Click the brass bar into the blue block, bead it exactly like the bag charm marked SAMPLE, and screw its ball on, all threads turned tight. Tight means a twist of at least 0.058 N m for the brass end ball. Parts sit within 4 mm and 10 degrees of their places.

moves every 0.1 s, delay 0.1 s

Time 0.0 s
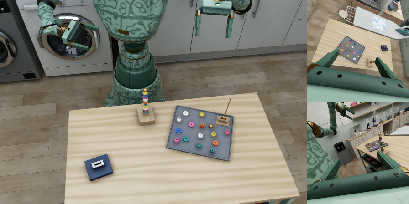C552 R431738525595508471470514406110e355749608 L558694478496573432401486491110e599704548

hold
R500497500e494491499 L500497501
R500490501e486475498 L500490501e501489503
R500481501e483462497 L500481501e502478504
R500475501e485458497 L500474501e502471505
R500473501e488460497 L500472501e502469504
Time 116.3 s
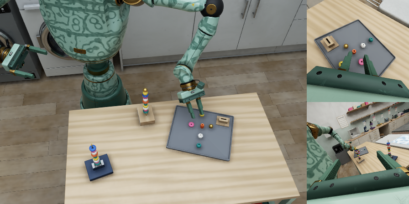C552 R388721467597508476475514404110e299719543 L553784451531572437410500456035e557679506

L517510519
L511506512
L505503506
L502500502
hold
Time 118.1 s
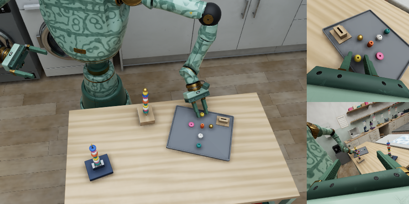C552 R388721467597508476475514404110e299719543 L559796459531572438410500456035e556686504

hold
hold
hold
L500499500500500500496
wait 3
L500490500
L499479499
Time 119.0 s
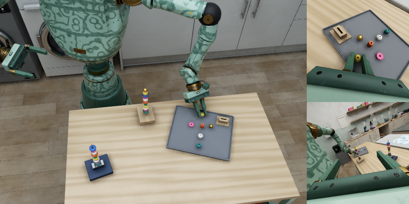C552 R388721467597508476475514404110e299719543 L559796459531572438410500456021e556686504

L494470494
L488466487
L479468475500500500500
L472473466
L468477463
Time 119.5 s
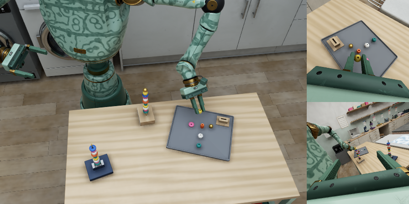C552 R388721467597508476475514404110e299719543 L553780451531572438410500456021e558676509

L466479464500499500500
L463479467
L459480470
L456481473
L454482476
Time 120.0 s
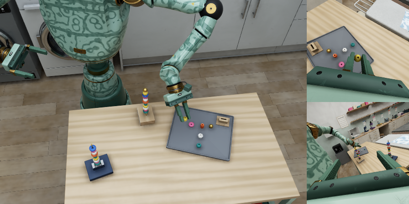C552 R388721467597508476475514404110e299719543 L533769433532571438411500455021e557680503

L453483479501500500500e488515472
L451484481e485514468
L451483481
L451485483
L451484483
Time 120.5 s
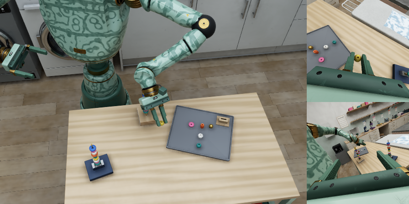C552 R388721467597508476475514404110e299719543 L508760422532572438411501454021e549689488

L451484482
L451484482
L450484482
L451484482e462506467
L451483482500499501500
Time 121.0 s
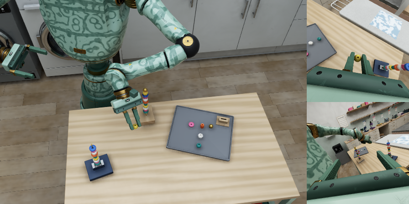C552 R388721467597508476475514404110e299719543 L482752412533572438411501454021e533697470

L451483482
L451484482
L451487482
L453489482
L460492483
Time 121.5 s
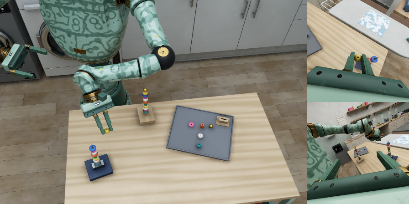C552 R388721467597508475475514404110e299719543 L456745402533572439412500453021e510698455

L467495485
L477498489
L486499493
L494500496
hold
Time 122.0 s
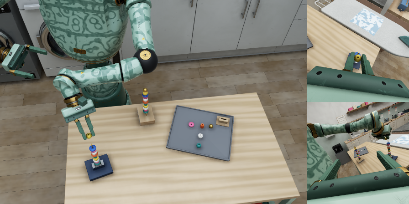C552 R388721467597508476475514404110e299719543 L443743395533572439412500453021e494698451

hold
hold
hold
L503501495
L506502490
L507502488
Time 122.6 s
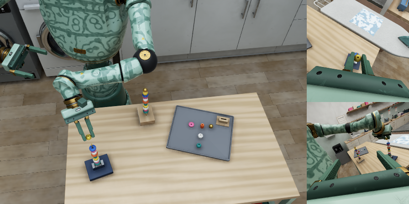C552 R388721467597508476475514404110e299719543 L443743394533572438412500453021e494698451

L506503489500500500500
L504505494
L501507498
L501509500
L500511500
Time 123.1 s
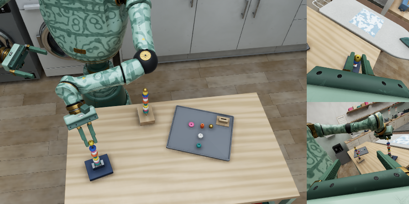C552 R388721467597508476475514404110e299719543 L445746390533572439412500453021e494698451

L500513501
L500513501
L500508501
hold
hold
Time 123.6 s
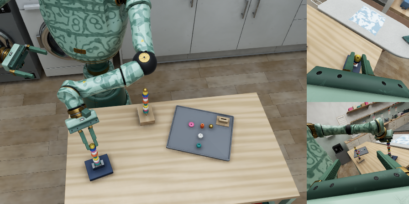C552 R388721467597508476475514404110e299719543 L445752390533572438412500453021e493701452

L500503500
L500505500500499500519
L500504500
hold
hold
L500499502
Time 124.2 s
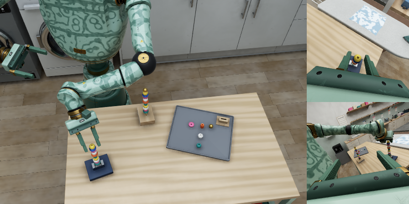C552 R388721467597508476475514404110e299719543 L445754390533572439412500452040e493702452

L496498509
L493497518
L496497526500498501500
L504500529501494503500
L521505524501489505500
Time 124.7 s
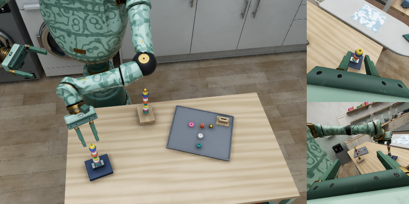C552 R388721467597508476475514404110e299719543 L443753397533572439412499452040e493703452

L535510518501485507500
L543513515501483508500
L544513515502482508497e534498511
L544512515502482508500
L544512515501482508500
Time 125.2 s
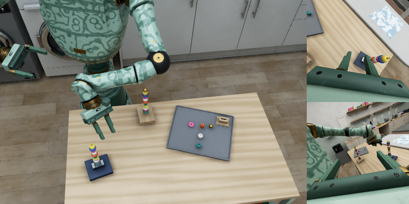C552 R388721467597508476475514404110e299719543 L460758407538577449428490431037e507704457

L544513515501483508500
L543513515502483509500
L542513515502483508500
L542512515501483508500
L542512515501483508500
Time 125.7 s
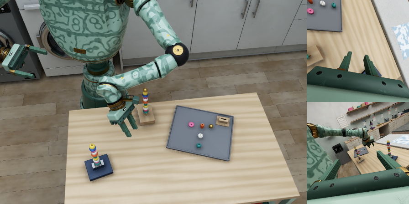C552 R388721467597508476475514404110e299719543 L483764415539585464456483412037e525703466

L542512515502483508500
L541512515501483508500
L541512515501483508500
L541512515501483509500
L541512514501483509497
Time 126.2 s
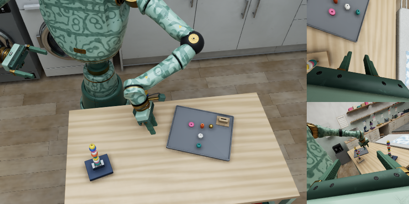C552 R388721467597508476475514404110e299719543 L505771423535591477488480403037e540698478

L541512514501483508500
L541512515501483508500
L541512515501483509500
L541512514501483509500
L540511514501483509500
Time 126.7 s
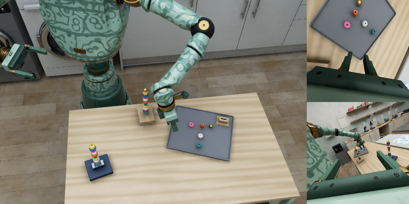C552 R388721467597508476475514404110e299719543 L527778431526596489521483404034e549691490

L540511514501484508500
L540512514501483508500
L540512514501483509500
L540511513501483509500
L538510512501484508500
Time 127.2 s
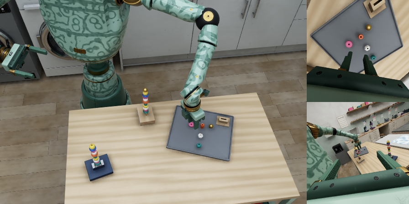C552 R388721467597508476475514404110e299719543 L549784438513599497552490415034e554686497

L535510511501486507500
L529508510500488506497
L521506507500491505497
L515503505500494503500
L507501502500497501500
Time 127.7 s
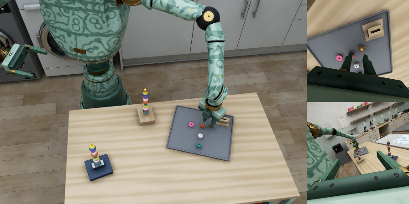C552 R388721467597508476475514404110e299719543 L566789444501600500572499430031e554687498

hold
L500500500
L500500500500500500500
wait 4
L499501501
hold
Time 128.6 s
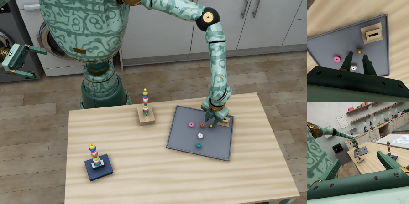C552 R388721467597508476475514404110e299719543 L567790444500600500574500432031e554687498

L500500501
hold
hold
L502505500
L505511500
L504515499
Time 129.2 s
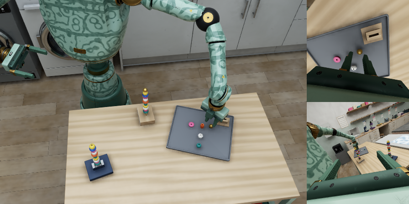C552 R388721467597508476475514404110e299719543 L568791445500600500574500432031e554688497

L502515499
L500513500
L501508501500500500500
L500504500
L500501500
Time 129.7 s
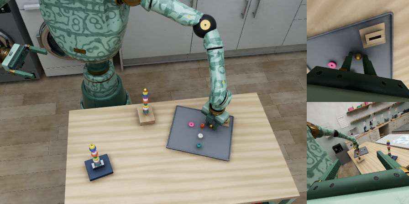C552 R388721467597508476475514404110e299719543 L569798445500600500574500432031e551694495

hold
L500499500500500500484
hold
L500500500
hold
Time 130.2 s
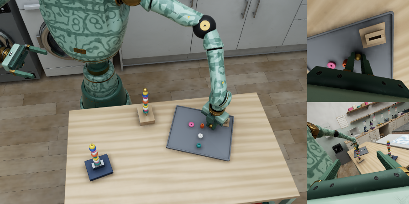C552 R388721467597508476475514404110e299719543 L569798444500600500574500432019e551694495

hold
L500500501500500500495
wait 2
L500489501
L499478500
L492469496500497500500
L481468493501492500500
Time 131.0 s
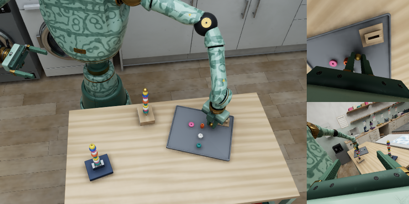C552 R388721467597508476475514404110e299719543 L569794444500600500574500432019e553691496

L469472487501487500500
L460477483501483501500
L455481481501481501500
L454482481501480501500
L453482480500480500500
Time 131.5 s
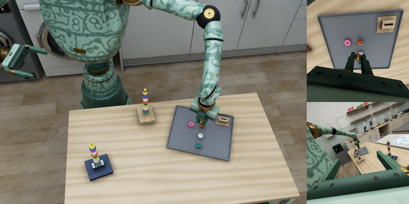C552 R388721467597508476475514404110e299719543 L552780437500600500588500453019e554685497

L454482481500480500500
L453482480501480500500e491506483
L454483481501481501500
L453482480500481500500
L454483481500480500500
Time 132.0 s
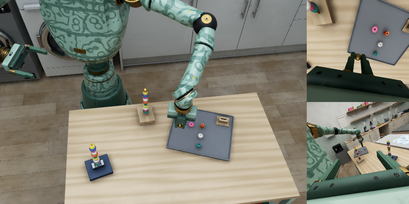C552 R388721467597508476475514404110e299719543 L528771426500600500599500487019e550688489

L454482481501480500500
L454482481501480501500
L454482480500480501500
L454483481500481500500
L453483481500481500500
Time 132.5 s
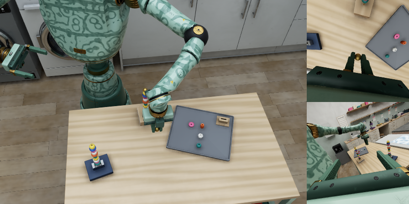C552 R388721467597508476475514404110e299719543 L503762415499600500597501523019e540692476

L454482481500481500500
L454482480500480500500
L454482481500480500500
L454482481500481500500
L454482481500481500500
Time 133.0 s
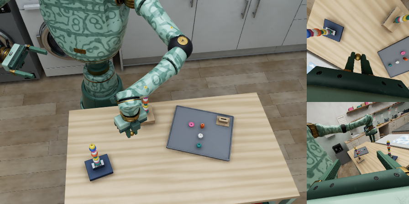C552 R388721467597508475475514404110e299719543 L479753405500600500583500556019e524692461

L454485481500480500500
L455488482500480501500
L463492485499481500500
L471495488499481500500
L478499491500484500500
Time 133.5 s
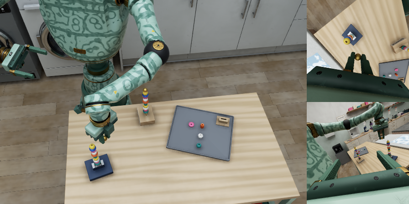C552 R388721467597508475475514404110e299719543 L456746395500600500558500582019e502688450

L482500492500487501500
L487500494499490500500
L492500497499493500500
L496500499
hold
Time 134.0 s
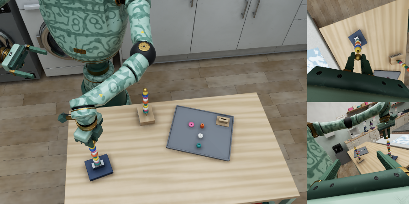C552 R388721467597508476475514404110e299719543 L447746391500600499538501593019e492687448

hold
hold
hold
L498501501
L496504502
L496505502
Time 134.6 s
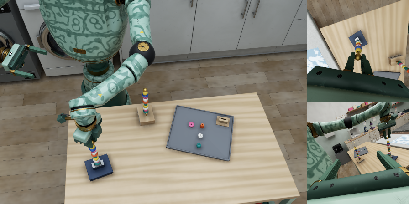C552 R388721467597508476475514404110e299719543 L446747391500600499537501593019e491687448

L498505501
L500505501
L500505501
L500505500
L501504500
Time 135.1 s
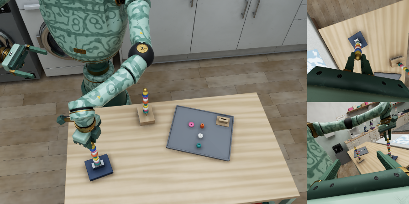C552 R388721467597508476475514404110e299719543 L445749391500600499538501593019e491689448

L501505500
L501504500501502500500
L501503500500515500500
L501502500499531500500
L501502500499544500500
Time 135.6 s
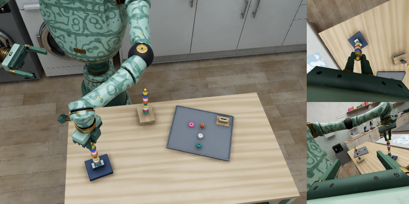C552 R388721467597508476475514404110e299719543 L445750391499600499551501586019e490689448

L501502500499552499500
L501502500499556499500
L501502500499556500500
L501502500500556500500
L501502500499556500500e499502500
